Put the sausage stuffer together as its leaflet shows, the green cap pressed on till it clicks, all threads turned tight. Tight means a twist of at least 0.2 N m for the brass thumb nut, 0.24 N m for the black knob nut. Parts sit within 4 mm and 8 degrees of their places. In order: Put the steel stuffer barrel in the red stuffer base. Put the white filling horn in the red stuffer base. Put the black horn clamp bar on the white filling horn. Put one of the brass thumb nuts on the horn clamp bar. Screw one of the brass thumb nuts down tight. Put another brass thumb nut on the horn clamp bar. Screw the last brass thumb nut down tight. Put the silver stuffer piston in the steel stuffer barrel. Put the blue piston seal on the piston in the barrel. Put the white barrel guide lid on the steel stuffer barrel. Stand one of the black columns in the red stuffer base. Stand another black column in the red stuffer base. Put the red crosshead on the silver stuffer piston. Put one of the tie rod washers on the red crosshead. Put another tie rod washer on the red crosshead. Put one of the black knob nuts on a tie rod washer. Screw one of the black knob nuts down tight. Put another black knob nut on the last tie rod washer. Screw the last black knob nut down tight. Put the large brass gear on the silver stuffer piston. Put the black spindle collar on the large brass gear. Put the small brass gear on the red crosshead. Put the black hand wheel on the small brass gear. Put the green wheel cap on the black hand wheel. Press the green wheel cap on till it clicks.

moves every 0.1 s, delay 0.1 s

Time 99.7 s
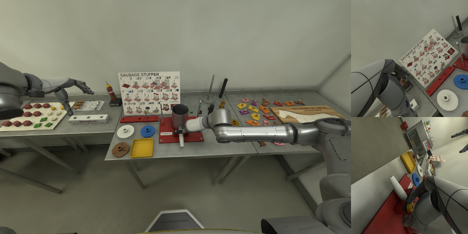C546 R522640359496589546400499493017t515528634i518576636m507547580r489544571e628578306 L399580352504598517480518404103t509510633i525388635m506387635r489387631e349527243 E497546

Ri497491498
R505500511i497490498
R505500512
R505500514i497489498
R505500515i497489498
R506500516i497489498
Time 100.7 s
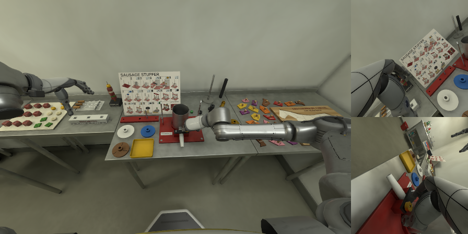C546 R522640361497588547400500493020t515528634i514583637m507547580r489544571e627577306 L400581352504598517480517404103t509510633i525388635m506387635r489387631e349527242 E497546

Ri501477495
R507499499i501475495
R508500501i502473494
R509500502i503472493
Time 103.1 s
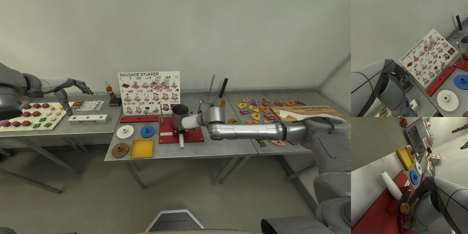C546 R517641363498588547400500495016t514524634i517567634m507547580r489544571e623580308 L399580351504598517480517404103t509510633i525388635m506387635r489387631e349526240 E497546

Ri499504501
R501498499i499506501
R501495499i499508501
R501491499i500507501
R501488499
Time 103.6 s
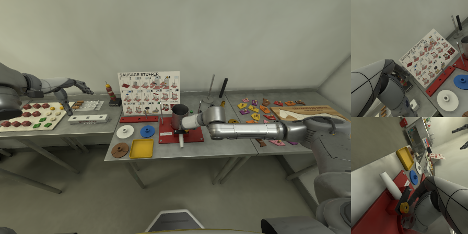C546 R517639363498588547400500495020t514524634i516575635m507547580r489544571e623579309 L399580351504598517480517404103t509510633i525388635m506387635r489387631e349526240 E497546

R501488498
R501492494
R502496491
hold
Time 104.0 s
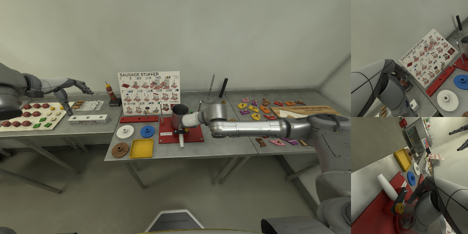C546 R517636361498588547400500495021t514524634i516577635m507547580r489544571e624577308 L399580351504598517480517404103t509510633i525388635m506387635r489387631e349526240 E497546

R501499497
hold
hold
R501503499
R501507499500499500500
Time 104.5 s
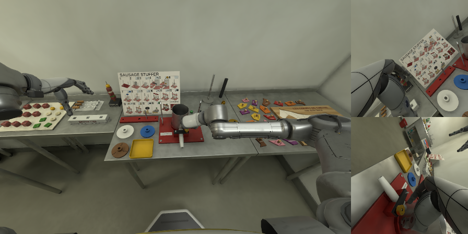C546 R518636360498588547400500495021t514524634i516577635m507547580r489544571e624578308 L399580351504598517480517404103t509510633i525388635m506387635r489387631e349526241 E497546

R500508499
R500508499
R500507499
R501506498
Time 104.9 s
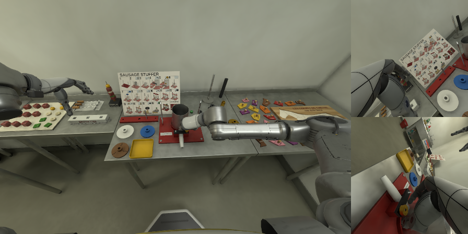C546 R517639360498588547400500494021t514524634i516577635m507547580r489544571e623580308 L399580351504598517480517404103t509510633i525388635m506387635r489387631e349526241 E497546

R501503493
R501501488
R501499491
hold
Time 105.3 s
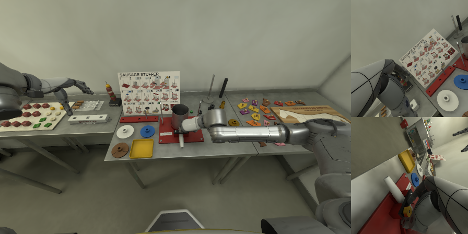C546 R517641358497588547400500494021t514524634i516577635m507547580r489544571e624582306 L399580351504598517480517404103t509510633i525388635m506387635r489387631e349526240 E497546

R501500499
hold
hold
hold
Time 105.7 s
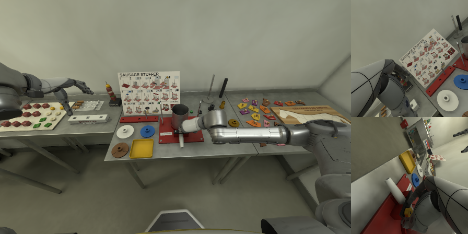C546 R518641357497588547400500494021t514524634i516577635m507547580r489544571e624582306 L399580351504598517480517404103t509510633i525388635m506387635r489387631e349526241 E497546

Ri500501500
R501500499
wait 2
R501500498t500502500i500499500
R502500498t500501500
R508500499t501510498i501491498m500500499r500500499
R513499499t502522494i503478494m500500497r500500497
R514499499t503532488i505468488m500500496r500500497
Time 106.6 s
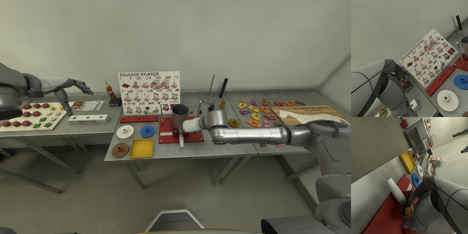C546 R520641357498588547400500495013t515530633i517572634m507547579r489544571e626580305 L399580351504598517480517404103t509510633i525388635m506387635r489387631e349526241 E497546

R513499501500501500500t502525490m500500496r500500497
R511500503t499507498i503477492m500500497r500500497
R510501503t495473510i498503501m500500504r500500503
R509501504i497504501
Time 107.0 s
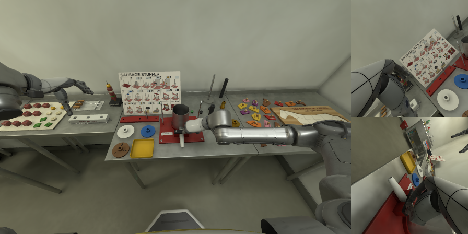C546 R523640357497588547400499494000t519549629i518572635m507547576r489543568e629579304 L400581351504598517480518404103t509510633i525388635m506387635r489387631e350526241 E497546

R508501505
R504501507
R502501509i498494500
R501501510i498492499
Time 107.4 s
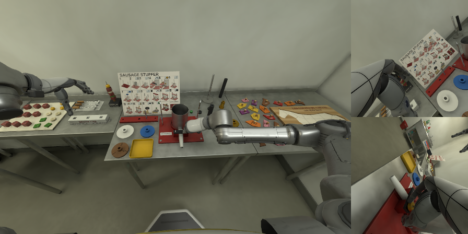C546 R523641358496589546400499494018t515528635i517580636m507547580r489544571e628578305 L399580352504598517480518404103t509510633i525388635m506387635r489387631e348526242 E497546

R502501511i498491499
R504501511i497492499
Ri497492499
Ri497492499
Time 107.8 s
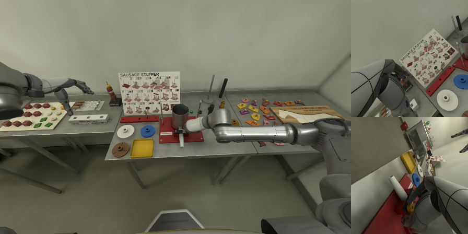C546 R522641359496589546400499493017t515528634i517576636m507547580r489544571e628578306 L399580352504598517480518404103t509510633i525388635m506387635r489387631e349527243 E497546

Ri497491498
Ri497490498
R505501512
R505501514i497490498
R505500515i497489498
R505500516
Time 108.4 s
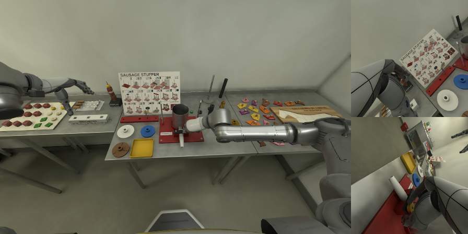C546 R522641359496589545400499492017t515528634i517575636m507547580r489544571e628577307 L399580352504598517480518404103t509510633i525388635m506387635r489387631e349527243 E497546

R506501516
R506501516i497489497
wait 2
R507500517
R507500518i496489497
